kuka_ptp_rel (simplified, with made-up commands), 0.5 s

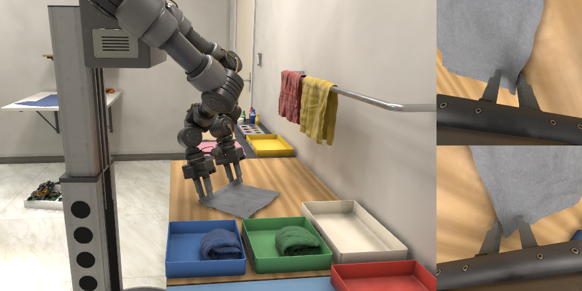R joints 49 -17 -128 78 -80 -46 151, 277 -15 25, 28 -21 -94, 74 -58 35, 29. L joints 56 25 -123 96 -20 -42 13, 387 129 25, 27 -21 -94, -74 58 -34, 29. Torso joints 940. Base. Camera 300 -1165 537, 1 96 -28, 100 -1 1

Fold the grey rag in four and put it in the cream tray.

R: PTP_REL {A1 2.97, A2 2.02, A3 2.51, A4 6.93, A5 -2.25, A6 0.89, A7 1.22}
R: GRIP(30.1)
L: PTP_REL {A1 1.99, A2 0.26, A3 3.13, A4 3.89, A5 -9.90, A6 -1.57, A7 7.94}
L: GRIP(30.4)
